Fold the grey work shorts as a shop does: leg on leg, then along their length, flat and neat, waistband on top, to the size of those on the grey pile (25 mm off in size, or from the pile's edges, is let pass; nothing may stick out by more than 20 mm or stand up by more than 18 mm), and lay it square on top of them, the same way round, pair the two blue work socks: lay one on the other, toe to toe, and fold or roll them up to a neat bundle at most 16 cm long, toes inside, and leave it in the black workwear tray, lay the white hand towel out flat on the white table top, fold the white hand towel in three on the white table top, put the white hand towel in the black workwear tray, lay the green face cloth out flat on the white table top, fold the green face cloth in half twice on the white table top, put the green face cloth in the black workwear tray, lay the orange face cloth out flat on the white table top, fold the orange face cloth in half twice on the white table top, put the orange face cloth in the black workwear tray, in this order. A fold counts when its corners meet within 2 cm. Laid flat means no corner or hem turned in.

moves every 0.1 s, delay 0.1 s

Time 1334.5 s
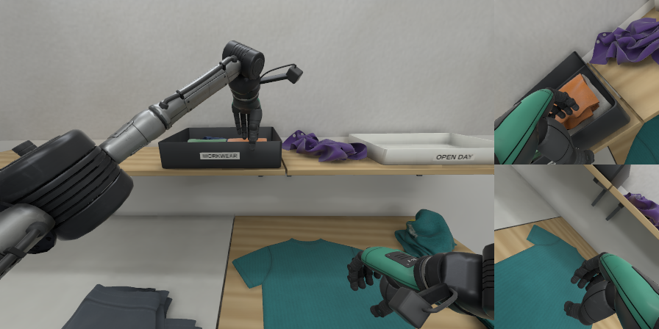C518 R551586322496599517477483596030t515524625i521569625m504569626r487570621l472572609e624548234 L501528390500599510494510401070t515496624i521411626m504411626r487410622l472409608e447521304 E508512

L500505500
L500505500499500500500
L500505500499500500500
L499505500499500500500
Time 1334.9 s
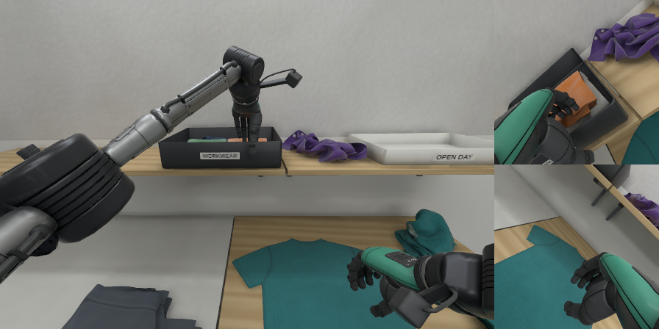C518 R551586322496599517477483596030t515524625i521569625m504569626r487570621l472572609e624548234 L501530390500600508494508401070t515496624i521411626m504411626r487410622l472409608e447522305 E508512

L499505500499500500500
L500505501499500500500
L500506500498500500500
L500506500
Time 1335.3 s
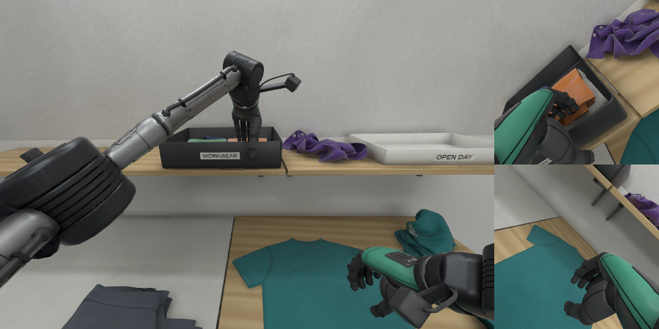C518 R551586322496599517477483596030t515524625i521569625m504569626r487570621l472572609e624548234 L501533390500600507494507400070t515496624i521411626m504411626r487410622l472409608e448523305 E508512

L500505500499500500500
L500503500
hold
hold
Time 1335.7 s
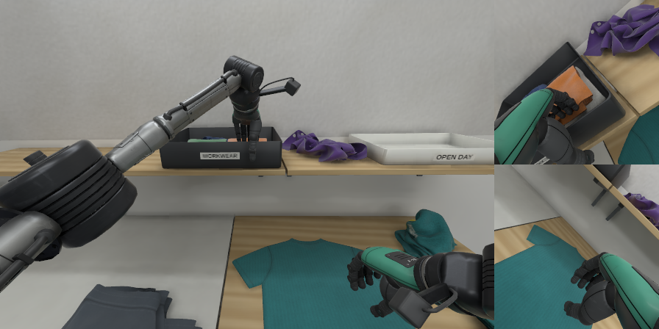C518 R551586322496599517477483596030t515524625i521569625m504569626r487570621l472572609e624548234 L501535390500600505494505400070t515496624i521411626m504411626r487410622l472409608e448524305 E508512

hold
L499501500
L499502500
L500503500
L500504499
L500504499
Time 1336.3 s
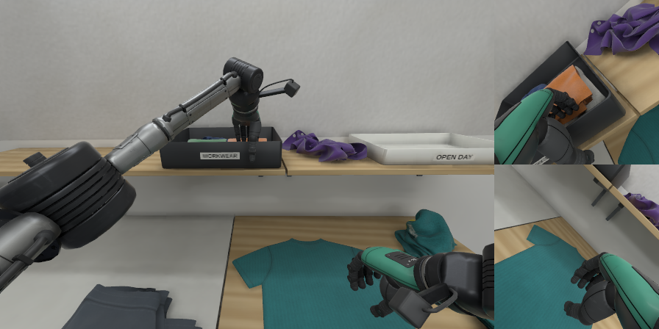C518 R551586322496599517477483596030t515524625i521569625m504569626r487570621l472572609e624548234 L500536390500600505494505400070t515496624i521411626m504411626r487410622l472409608e447525305 E508512

L500503500
L501502501
L503501502
L504500503
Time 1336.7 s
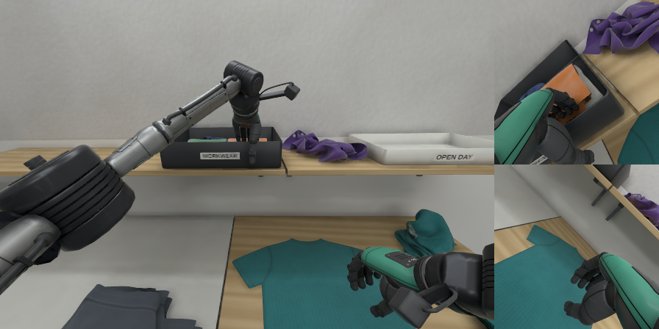C518 R551586322496599517477483596030t515524625i521569625m504569626r487570621l472572609e624548234 L501537390500600505494505400070t515496624i521411626m504411626r487410622l472409608e447525306 E508512

L504500502
L503500502
L503499503
L503499503
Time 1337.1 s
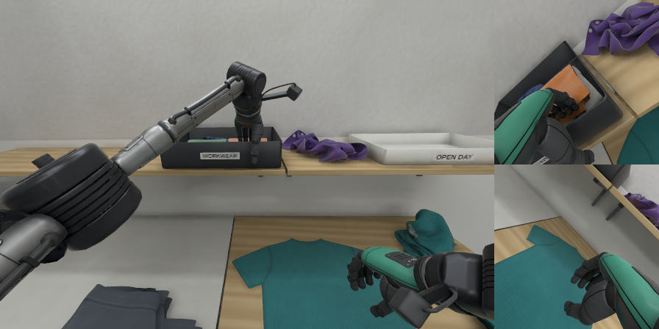C518 R551586322496599517477483596030t515524625i521569625m504569626r487570621l472572609e624548234 L502537391500600505494505400070t515496624i521411626m504411626r487410622l472409608e449525305 E508512

L504500502
L502500502
Lm501500499
hold
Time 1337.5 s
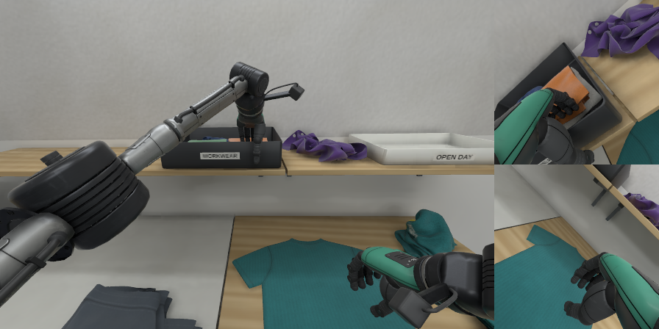C518 R551586322496599517477483596030t515524625i521569625m504569626r487570621l472572609e624548234 L503537393500600505494505400070t515496624i521411626m504411626r487410622l472409608e452524305 E508512

hold
L501500500m500500501
L502500500r501500499
L503499500
L503499500
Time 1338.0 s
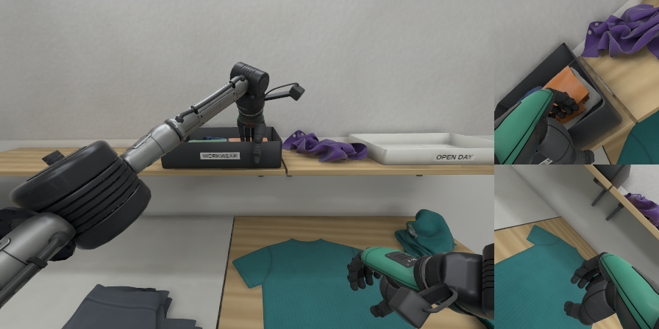C518 R551586322496599517477483596030t515524625i521569625m504569626r487570621l472572609e624548234 L504537393500600505494505400070t515496624i521411626m504411625r487410622l472409608e453524305 E508512

hold
L502500500
L503500500m499499499
L503500500
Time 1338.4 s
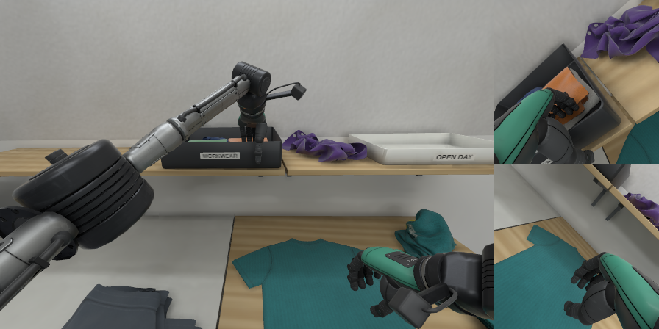C518 R551586322496599517477483596030t515524625i521569625m504569626r487570621l472572609e624548234 L505537393500600505494505400070t515496624i521411626m504411626r488411621l472409608e454524304 E508512

L502500500
L501500500
hold
hold
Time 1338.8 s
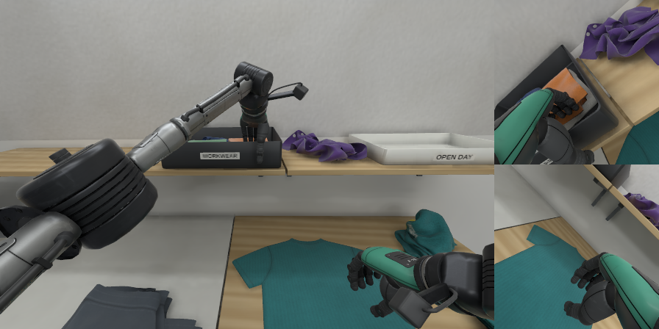C518 R551586322496599517477483596030t515524625i521569625m504569626r487570621l472572609e624548234 L506537393500600505494505400070t515496624i521411626m503411625r488410621l472409608e455523304 E508512

Lm501500501
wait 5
L500498500
L500497500m500500499
hold
hold
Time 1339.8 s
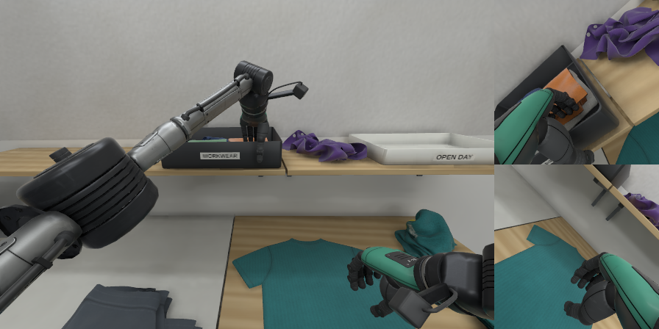C518 R551586322496599517477483596030t515524625i521569625m504569626r487570621l472572609e624548234 L505537393500600505494505400070t515496624i521411626m504411625r488410621l472409608e455523304 E508512

hold
Lm500500501
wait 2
L501499500
L502499500
L503499500501501501500
L502499500
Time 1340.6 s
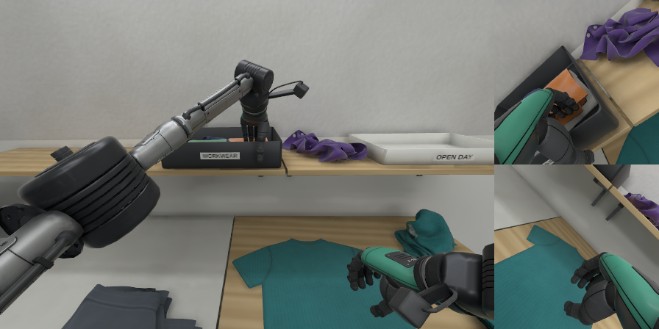C518 R551586322496599517477483596030t515524625i521569625m504569626r487570621l472572609e624548234 L506536393500600505494505400070t515496624i521411626m504411626r488410621l472409608e456523304 E508512

L502499500500500500500
L502499500
hold
hold
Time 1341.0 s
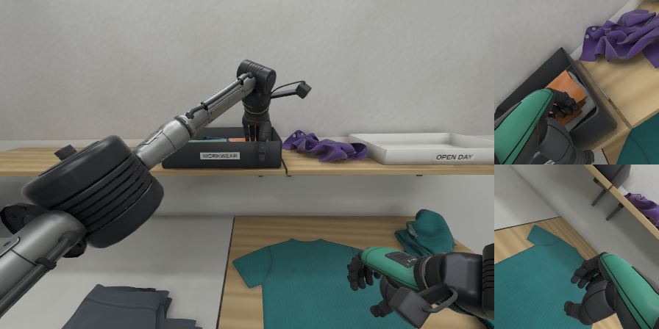C518 R551586322496599517477483596030t515524625i521569625m504569626r487570621l472572609e624548234 L507536393500600506494505400070t515496624i521411626m504411626r488410621l472409608e458522303 E508512

hold
L499500499500500497500
L498499499499500494500
L498499499499500493500
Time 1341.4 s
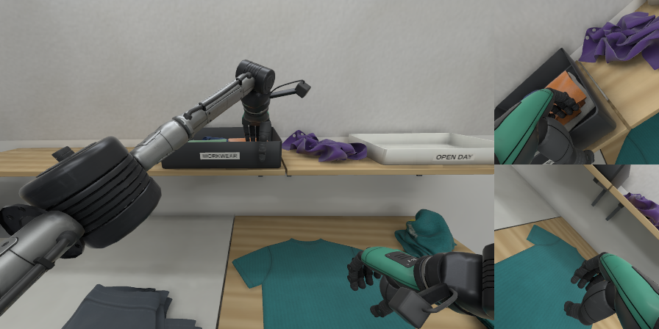C518 R551586322496599517477483596030t515524625i521569625m504569626r487570621l472572609e623548234 L507536393503600506494506400070t515496624i521411626m504411626r488410621l472409608e456523304 E508512

L498499499499500493500
L499501499
L500501499
L500502499
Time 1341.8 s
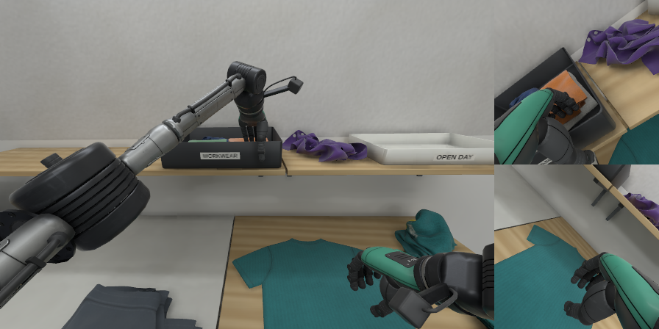C518 R551586322496599517477483596030t515524625i521569625m504569626r487570621l472572609e624548234 L507536392510599504494505400070t515496624i521411626m504411626r488410621l472409608e452525305 E508512

L500502500
L500501500
hold
hold
L501500500
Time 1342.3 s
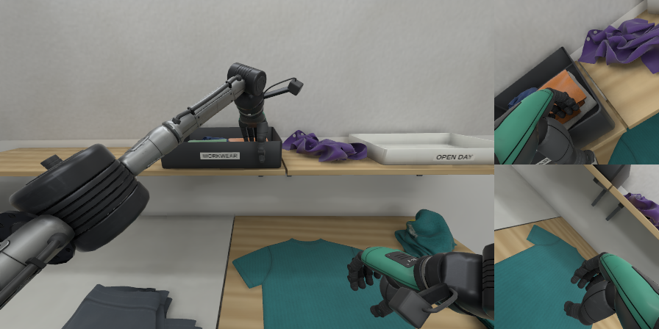C518 R551586322496599517477483596030t515524625i521569625m504569626r487570621l472572609e624548234 L507537392510599504494505400070t515496624i521411626m504411626r488410621l472409608e451525305 E508512

L502500500500500499500
L503500500
L503500500
L503499500
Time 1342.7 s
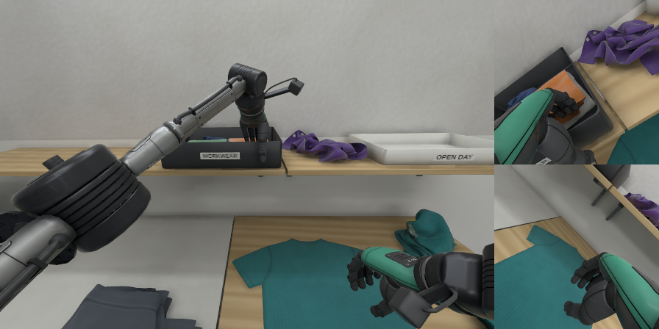C518 R551586322496599517477483596030t515524625i521569625m504569626r487570621l472572609e624548234 L508537392511599504494505400070t515496624i521411626m504411626r488410621l472409608e452525305 E508512

L502499500501500500500
hold
L500500500
hold
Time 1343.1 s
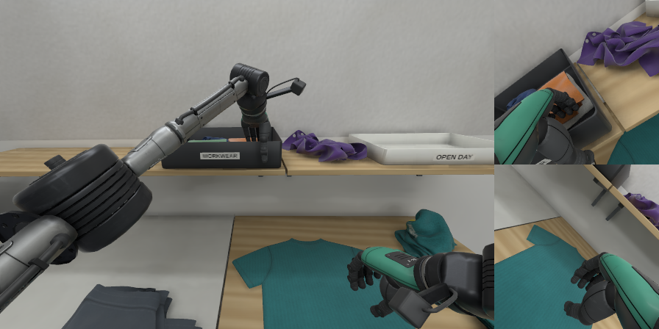C518 R551586322496599517477483596030t515524625i521569625m504569626r487570621l472572609e624548234 L509537392511599505494506400070t515496624i521411626m504411626r488410621l472409608e452525305 E508512

hold
L500500499500500498500
L499501499499500497500
L498501500499501497500
L499500500499501497500
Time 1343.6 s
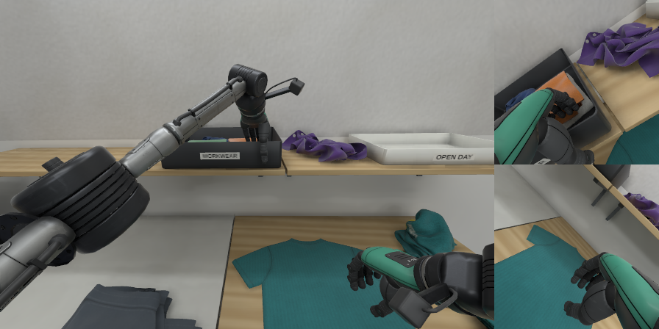C518 R551586322496599517477483596030t515524625i521569625m504569626r487570621l472572609e624548234 L508537392513599505494505400070t515496624i521411626m504411626r488410621l472409608e451526305 E508512

L499500499r499500501
hold
hold
L500500500
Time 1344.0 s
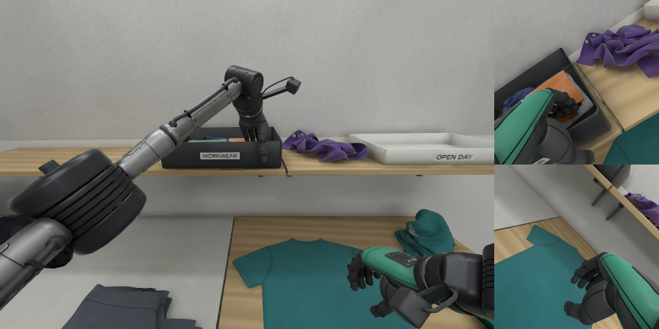C518 R551586322496599517477483596030t515524625i521569625m504569626r487570621l472572609e624548234 L508537392516599504494505400070t515496624i521411626m504411626r487410622l472409608e450527306 E508512

hold
L501500500
L501500501
L502500501r501499499
L502500500
L502500500501499500500
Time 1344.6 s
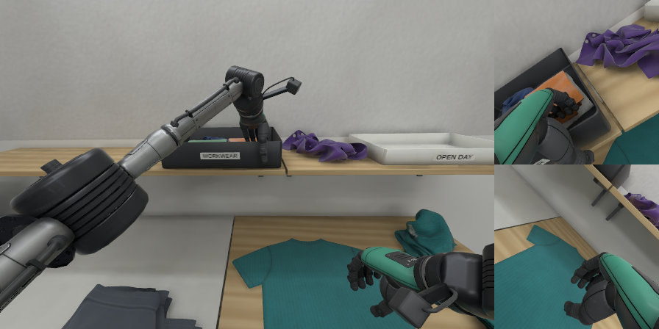C518 R551586322496599517477483596030t515524625i521569625m504569626r487570621l472572609e624548234 L509537393516599504494505400070t515496624i521411626m504411626r487411622l472409608e451526306 E508512

L502500500
hold
L501500500
Lr500500501
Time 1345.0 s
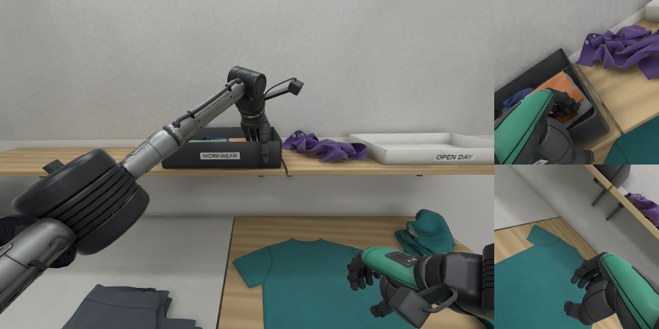C518 R551586322496599517477483596030t515524625i521569625m504569626r487570621l472572609e624548234 L509537393516599505495506400070t515496624i521411626m504411626r488410621l472409608e451527306 E508512

Lr499500501
Lm500500499
L500497500
L499495499500501500500
L499494499500501501500m500499500
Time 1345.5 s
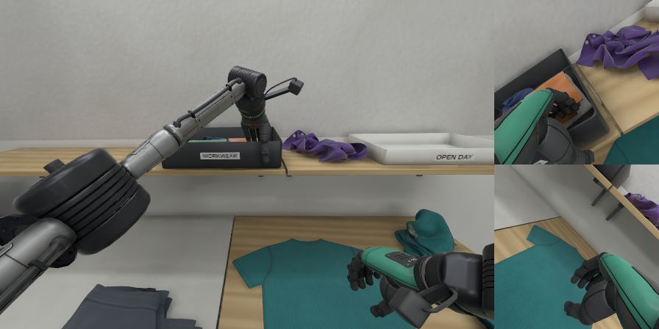C518 R551586322496599517477483596030t515524625i521569625m504569626r487570621l472572609e624548234 L510537393516599505495506400070t515496624i521411626m504411625r487410622l472409608e452526305 E508512

L499494498
L498496496499500501500
L496499494500500502500e491498501
L496500493
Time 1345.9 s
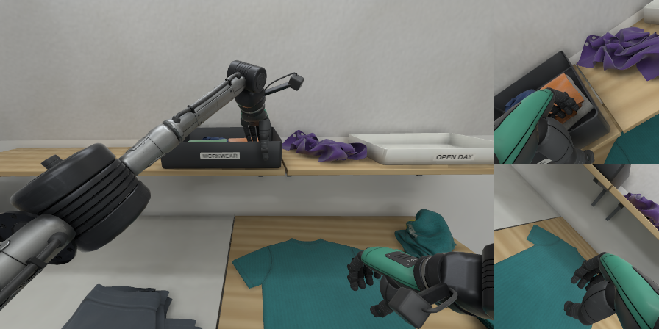C518 R551586322496599517477483596030t515524625i521569625m504569626r487570621l472572609e624548234 L509535392515599504494505400070t515496624i521411626m504410625r487410622l472409608e452525305 E508512

L495500493500500501500
L495499493500500502500
L496500493
L498500495
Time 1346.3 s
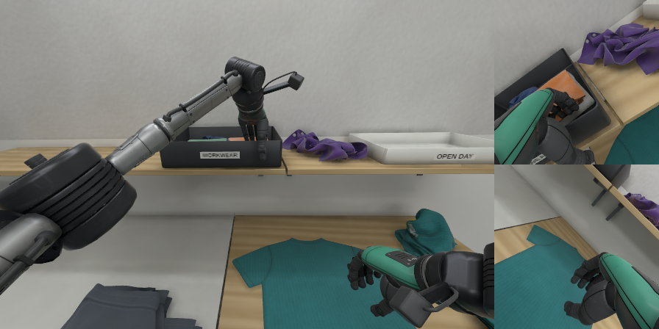C519 R551586322496599517477483596030t515524625i521569625m504569626r487570621l472572609e624548234 L507534389512599505494506400070t515496624i521411626m504410625r487410622l472409608e447525305 E508512

hold
hold
hold
L500501499
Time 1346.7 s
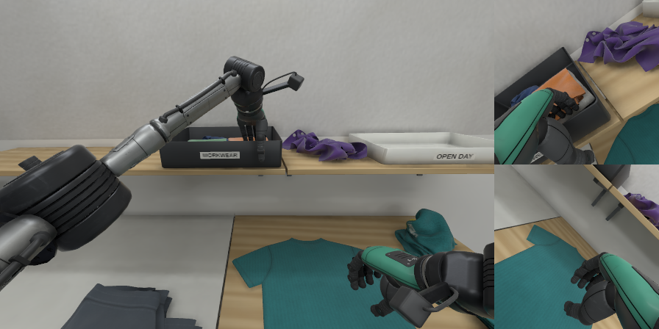C519 R551586322496599517477483596030t515524625i521569625m504569626r487570621l472572609e624548234 L506535387511599505494505400070t515496624i521411626m504410625r487410622l472409608e445525306 E508512

L500503499
L499504499499500501500
L499504499
L500504498
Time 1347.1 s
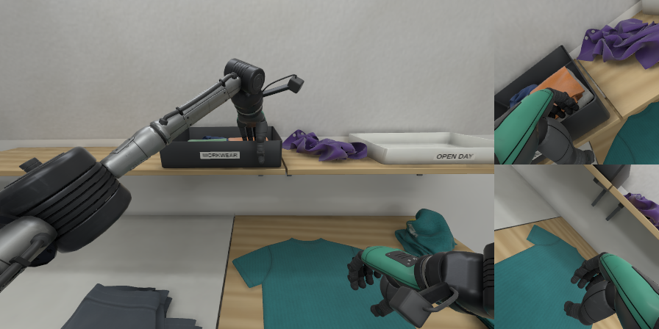C519 R551586322496599517477483596030t515524625i521569625m504569626r487570621l472572609e624548234 L506536387511599504493505400070t515496624i521411626m504410625r487410622l472409608e445526306 E508512

L500504498
hold
L499500500
hold
hold
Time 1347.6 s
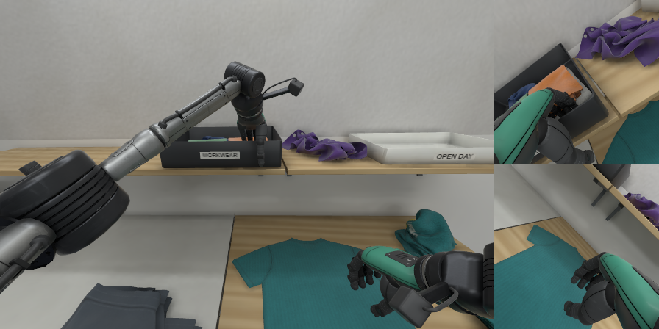C519 R551586322496599517477483596030t515524625i521569625m504569626r487570621l472572609e624548234 L506537387510599504493505400070t515496624i521411626m504410625r487410622l472409608e444527306 E508512

L500500501
L500500503
L501499503500499500500
L501499503
L501500503501500500500
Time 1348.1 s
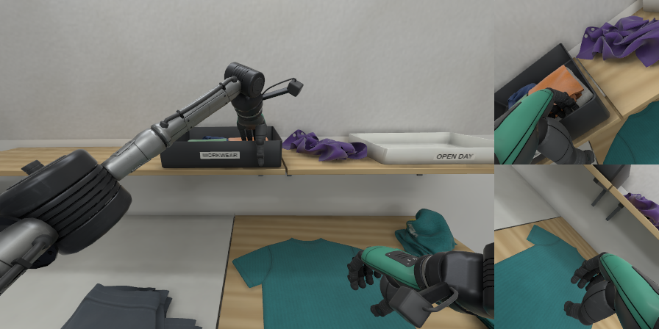C519 R551586322496599517477483596030t515524625i521569625m504569626r487570621l472572609e624548234 L506537388511599504494504400070t515496624i521411626m504410625r487410622l472409608e445527306 E508512

L500500503
L500500503
L500499504
L500499504
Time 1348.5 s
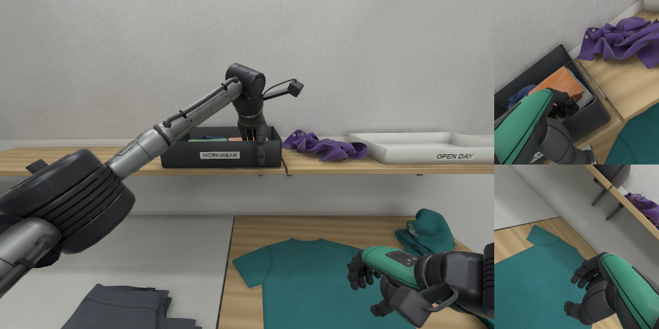C519 R551586322496599517477483596030t515524625i521569625m504569626r487570621l472572609e624548234 L506537389511599504494505400070t515496624i521411626m504410625r487410622l472409608e446527306 E508512

L501499503
hold
hold
hold
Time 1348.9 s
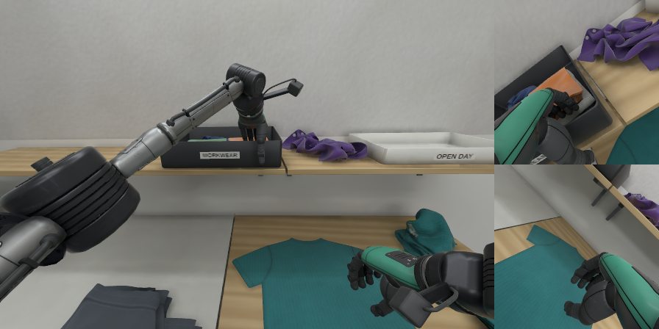C519 R551586322496599517477483596030t515524625i521569625m504569626r487570621l472572609e624548234 L507537390511599505494505400070t515496624i521411626m504410625r487410622l472409608e448526306 E508512

L499499499
hold
L500498499
L500498498
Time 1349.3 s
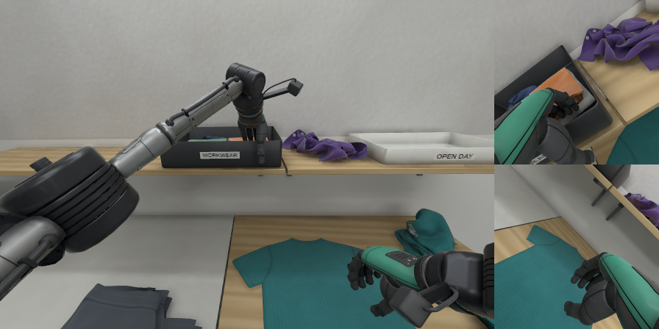C519 R551586322496599517477483596030t515524625i521569625m504569626r487570621l472572609e624548234 L506537390511599505494505400070t515496624i521411626m504410625r487410622l472409608e448526306 E508512

L500497498
L500498498500499499500
hold
L499500500500500500500
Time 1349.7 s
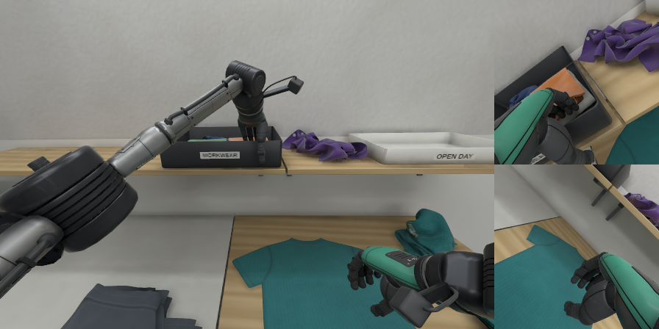C519 R551586322496599517477483596030t515524625i521569625m504569626r487570621l472572609e624548234 L507536389511599505495505400070t515496624i521411626m504410625r487410622l472409608e447526306 E508512

hold
hold
hold
L500495498501500501500
L500492497
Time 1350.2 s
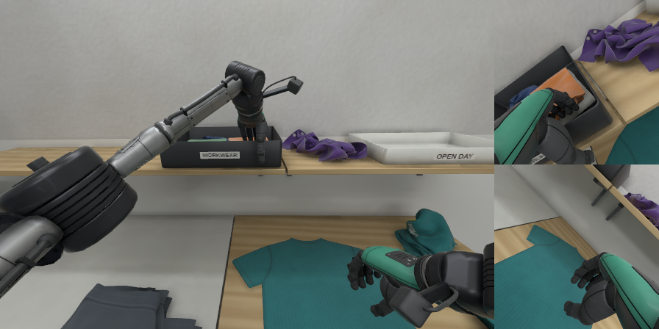C519 R551586322496599517477483596030t515524625i521569625m504569626r487570621l472572609e624548234 L506536390511599505495505400070t515496624i521411626m504410625r487410622l472409608e447526306 E508512

L499490497501500501500
L499490497501500501500
L498486499503501502500
L497481500504501502500
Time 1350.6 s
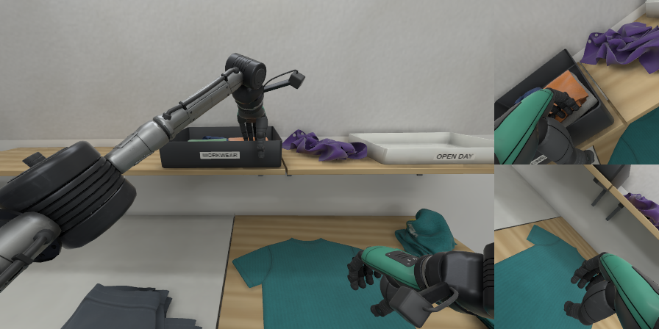C519 R551586322496599517477483596030t515524625i521569625m504569626r487570621l472572609e624548234 L506532389510599506494507400070t515496624i521411626m504410625r487410622l472409608e447524305 E508512

L496479500504500502500
L496479499505500502500
L497479500505501502500
L496481500505501502500
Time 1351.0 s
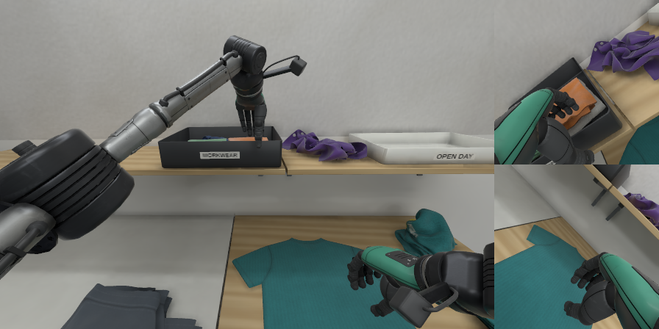C519 R551586322496599517477483596030t515524625i521569625m504569626r487570621l472572609e624548234 L505524389506599513493513401070t515496624i521411626m504410625r487410622l472409608e448520304 E508512

L498488500
L499496500
hold
hold
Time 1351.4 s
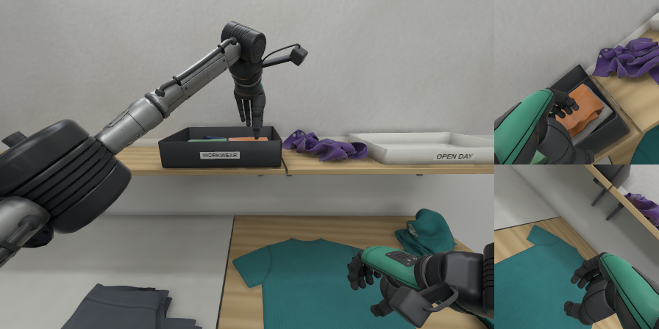C519 R551586322496599517477483596030t515524625i521569625m504569626r487570621l472572609e624548234 L504519389505598517492517402070t515496624i521411626m504410625r487410622l472409608e448518303 E508512

L500500502501500500500t500499500i500499500r500503500l500502501
L501500505502500500500t501492500i500503500m500502500r500505500l500505501
L501501506502501499500t500498500i500501500r500501500
L501501506503501499500t500496500i500504500m500505500r500505500l500506500
L501500506t500496500i500504500m500505500
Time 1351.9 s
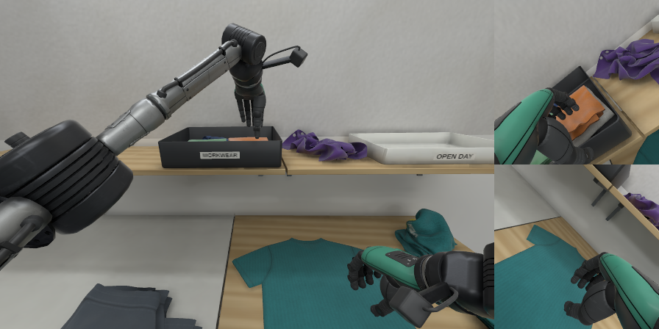C519 R551586322496599517477483596030t515524625i521569625m504569626r487570621l472572609e624548234 L504519391505598519492520402064t515491624i521412626m504412625r487413622l472413609e448518304 E508512

L501500506503500500500t500496500i500506500m500505500l500505500
L502500506503501499500t500496500m500505500r500505500l500503500
L501500506503501499500t500496500i500504500m500505500r500505500l500505500
L501500506t500496500i500505500m500505500r500505500l500503500
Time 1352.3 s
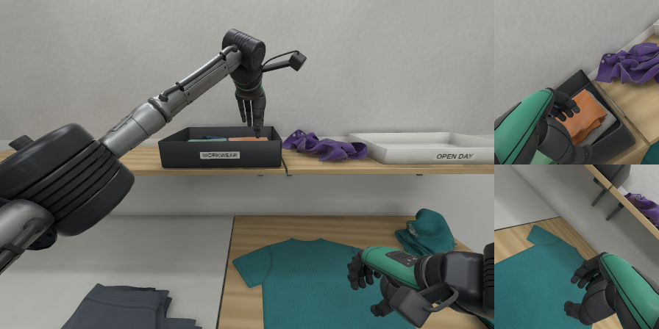C519 R551586322496599517477483596030t515524625i521569625m504569626r487570621l472572609e624548234 L504519394506597523491524403055t515488624i521418626m504418625r487418622l472419609e448519304 E508512

L501500505502501500500t500496500i500505500m500505500r500505500l500505500
L502500505503501500500t500496500i500505500m500505500r500505500
L501500506503501499500t500496500i500506500m500504500r500506500l500505500
L501500506503501499500t500496500i500506500m500504500r500505500
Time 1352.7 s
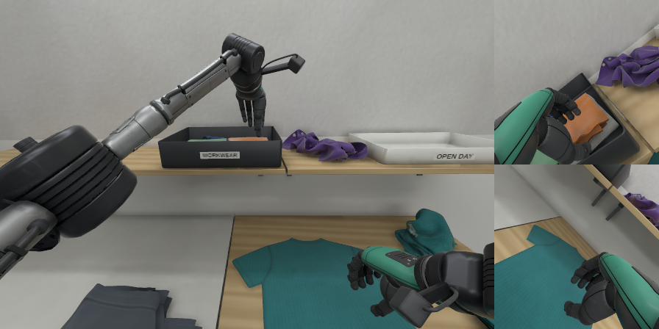C519 R551586322496599517477483596030t515524625i521569625m504569626r487570621l472572609e624548234 L505519396507596526490527404045t515483624i521423626m504424625r487424622l472424609e449520304 E508512

L501500506t500496500i500506500m500504500r500506500l500505500
L501500506502500499500t500496500i500506500m500504500
L501500506503501499500t500495500i500506500m500504500r500505500l500505500
L500501506503501500500t500495500i500505500m500504500l500504500
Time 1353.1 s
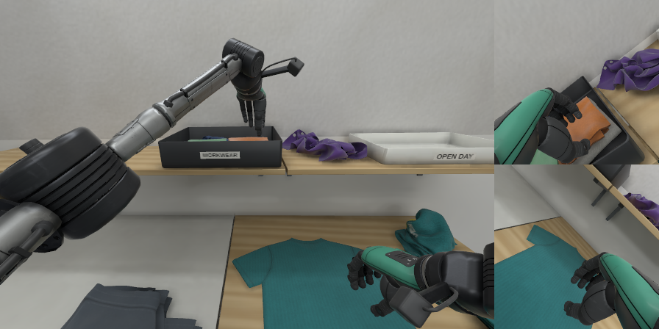C519 R551586322496599517477483596030t515524625i521569625m504569626r487570621l472572609e624548234 L506519399508595530489530405034t515479625i521431626m504429625r487431622l472429609e450520304 E508512

L501500506503501500500t500495500i500506500m500504501r500505500l500505500
L501500506503501499500t500495500m500504501l500504500
L501500505t500495500m500505500
L500500503501500500500t500497499i500502499m500502499
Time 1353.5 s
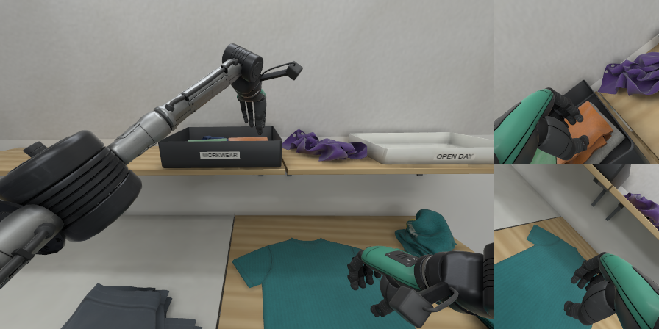C519 R551586322496599517477483596030t515524625i521569625m504569626r487570621l472572609e624548234 L506520402510594534488535407023t515473625i521437626m504434626r487436622l472434609e450521304 E508512

L501499501501500500500t500491498i500505499m500503499
Lt500498500i500499500
Lt500498500i500501500m500501500
L500501500t500494499i500502499m500502500
